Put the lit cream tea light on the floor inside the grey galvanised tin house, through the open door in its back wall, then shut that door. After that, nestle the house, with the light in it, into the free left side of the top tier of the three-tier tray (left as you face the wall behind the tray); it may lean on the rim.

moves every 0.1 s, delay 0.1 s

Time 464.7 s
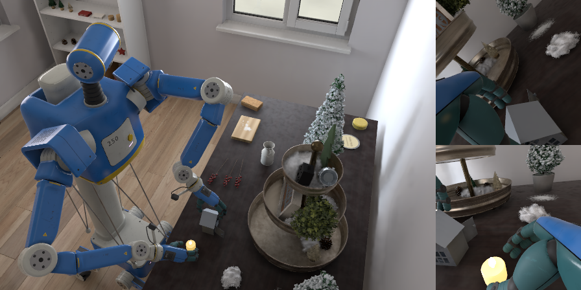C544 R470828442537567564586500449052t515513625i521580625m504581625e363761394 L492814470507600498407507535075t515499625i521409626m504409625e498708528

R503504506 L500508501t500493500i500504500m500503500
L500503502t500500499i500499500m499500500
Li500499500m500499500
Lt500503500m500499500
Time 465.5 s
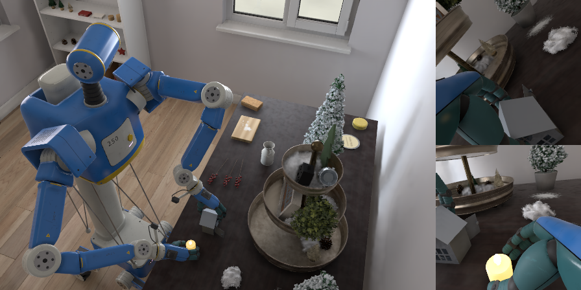C544 R471830443538567564586500449044t515517625i521576625m504576625e363762395 L492816470507600498407507535062t515491624i521414626m504414625e499710528

Rt500504500i500496500m500495500 Lt500495500i500504500m500505500
Rt500504500i500496500m500495500 Li500504500m500505500
Rt500504500i500496500m500495500 L499499501t500496500i500504500m500505500
Rt500505500i500496500m500495500 Lt500496500i500505500m500505500
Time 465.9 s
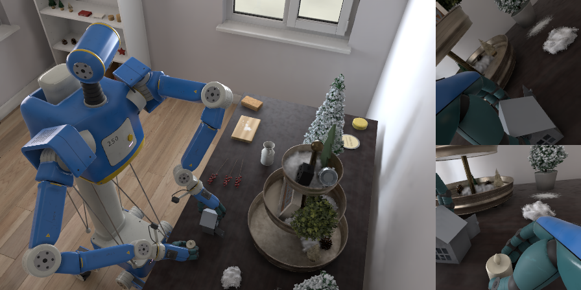C544 R471830443538567564586500449035t515521625i521572625m504570625e363762395 L492816470507600498407507535052t515487624i521418626m504420625e499710528

Rt500500499i500501500m500495500 Lt500496500i500505500m500505500
Rt500499500i500501500m500495500 Lt500501500i500505500m500500499
Rt500506499i500497499m500499499 Li500502500m500499500
Rt501513498i500493499m500498499 Lt500495500i500503500m500502500
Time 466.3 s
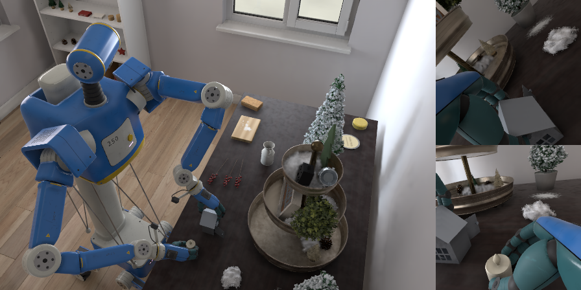C544 R471830443538567564586500449033t515521624i521571625m504566626e363762395 L492816470507600498407507535050t515487624i521422626m504421625e498710528

Rt501516497i500491499 Lt501488499i500505499m500504500
Rt501513498m500497499 Lt501483498i500509499m500506499
Rt501513497i500491498m500495498 Lt501486498
Ri499490497 Lt500486498i500511498m500507498
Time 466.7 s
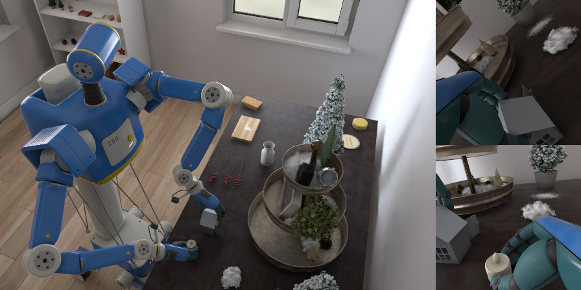C544 R471830443538567564586500449030t515524624i521571626m504567625e363762395 L492816470507600498407507535046t516483624i521422626m504422625e498710528

hold
hold
Rt501514497i500491498
hold
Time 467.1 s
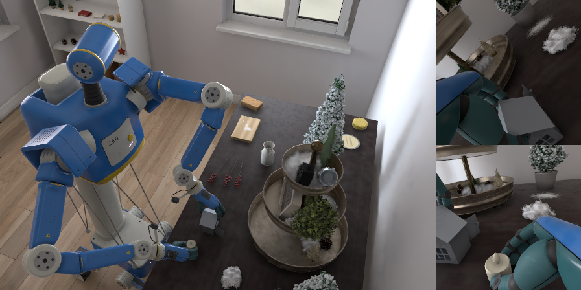C544 R471830443538567564586500449029t515524624i521570625m504567625e363762395 L492816470507600498407507535045t515483624i521423625m504422625e498710528

Rt501515497 L500497501
R500497501 L499496501499500499500
R500495501500500499500 L498495502499503498500
R499494501501500499500 L497494502499510497500
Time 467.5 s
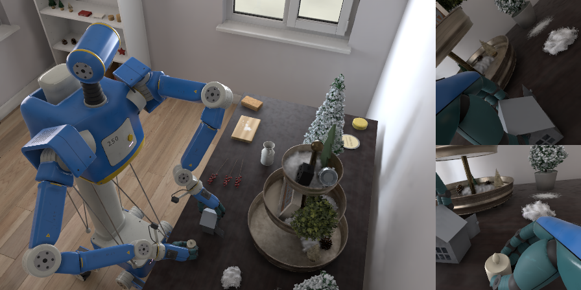C544 R471829443538567564586500449029t515524624i521570625m504567625e363762394 L492815470508600497407508537045t515483624i521423625m504422625e499710528

R499494501502500498500 L498494502499518498500e502490509
R499495501503500497500 L499496502499526499500e504489516
R499497502504500497500 L499497503499531499500e504489519
R499497501505500496500 L500498503499533500500
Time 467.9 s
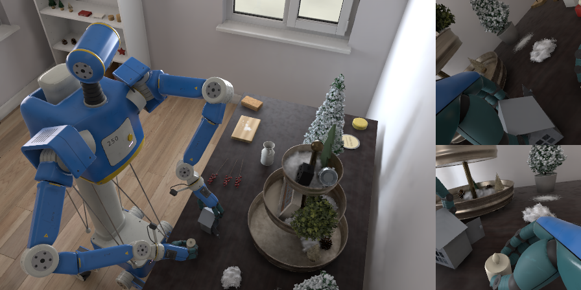C544 R471828443540563567586499449029t515524624i521570625m504567625e361764396 L491814470509599493424511564045t515483624i521423625m504422625e500706534

R499497501506500496500 L500498502500534500500
R498498501506500496500 L500498501500534500500e506495526
R499498501505500496500 L499498501499534500500
R499498501505500495500 L500498501499535501500
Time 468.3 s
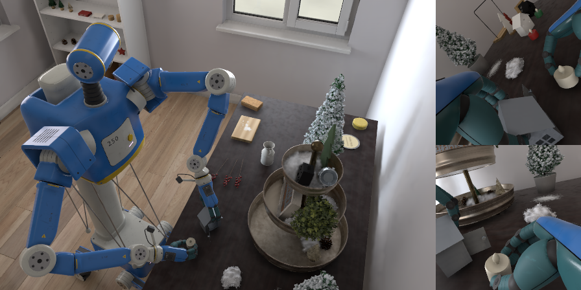C544 R471827443543555571586498449029t515524624i521570625m504567625e357768399 L491814470505599490462511592045t515483624i521423625m504422625e502703544

R500499502505500495500 L500499502500535501500
R500499502505500496500 L500498501500535500500
R500498502505500496500 L500499501500534500500
R500499502505500497500 L501499501500534500500
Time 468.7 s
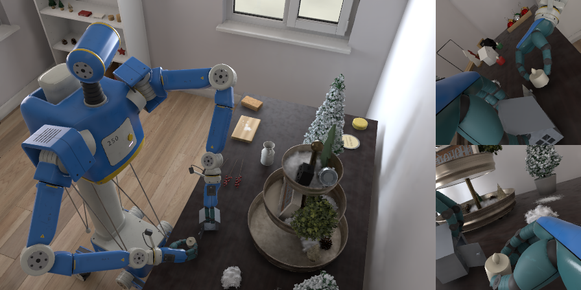C544 R471827444546547575586496449029t515524624i521570625m504567625e354773403 L491814470500599489511511599045t515483624i521423625m504422625e505707553

R501499504504500497500 L500499501500533501500
R503499507503500498500 L500499501500533501500e504532512
R505499509 L500500501500528501500
R507499511 L500502501500521500500
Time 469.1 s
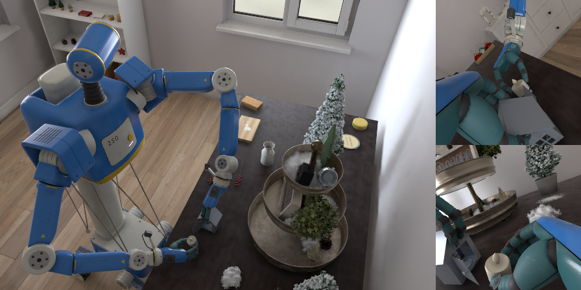C544 R472826446547543577586496449029t515524624i521570625m504567625e354776405 L491814470495599491552511585045t515483624i521423625m504422625e506718558

R507500511 L498503500499514500500
R507500510 L498503500
R506500509
R504500507 L499500501t502486498i499510499
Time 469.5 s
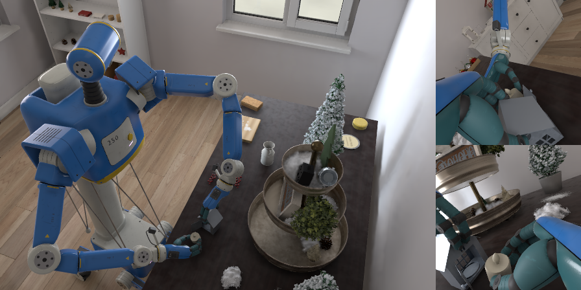C544 R476827450547543577586496449029t515524624i521570625m504567625e357778407 L491816470494599491562511578045t515483624i521423625m504422625e506722557

hold
R500499502
hold
hold
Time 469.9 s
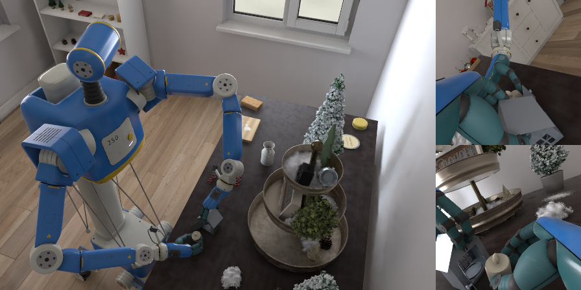C544 R476827451547543577586496449029t515524624i521570625m504567625e358779407 L491816470494599491562511578045t516483624i520423625m504423625e506722557

L499498501
hold
L499498501
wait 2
R501498503
R503499505
R507500509500499499500 Lt500486498
R510501511
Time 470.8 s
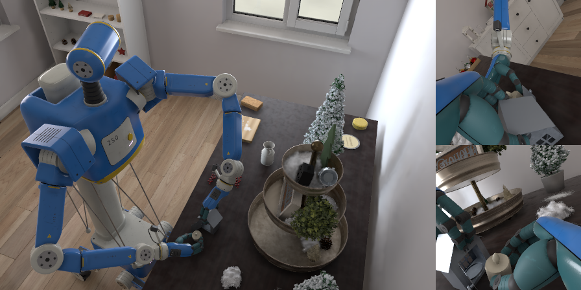C544 R477827452547543577586496449029t515524624i521570625m504567625e359780408 L491816470494599491562511578045t516483624i520423625m504423625e506722557

R512500514500498500500
R511500514t502515496i499490498m500496499
R510500514
R508500513
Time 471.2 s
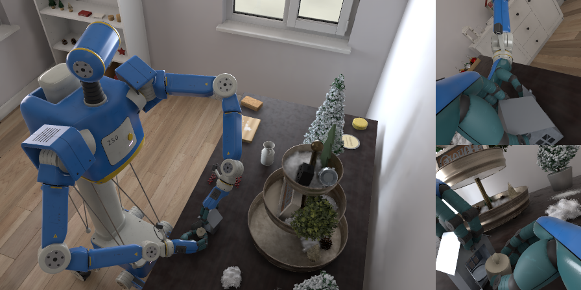C544 R482828457546542578587496451029t515524624i521570625m504567625e365782409 L491816470494599491562511578045t516483624i520423625m504422625e506722557

R506500509
R504500506
R501501504
Rt501510498i500491498m500497499
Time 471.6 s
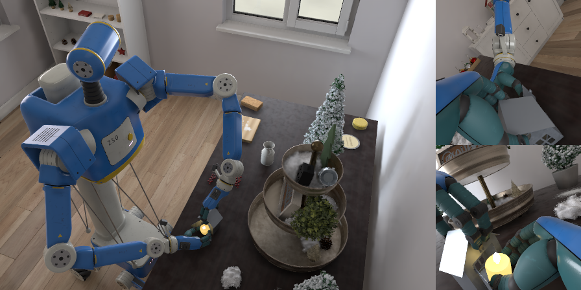C544 R484829460546543578587496451029t515525624i521571625m504567625e367783410 L491816470494599491562511578045t516483624i520423625m504422625e506722557

R499500501t500503500i500497500m500499500
R500499500t500499500i500501500m500501500
Rt500497500i500503500m500504500
Rt500496500i500505500m500506500
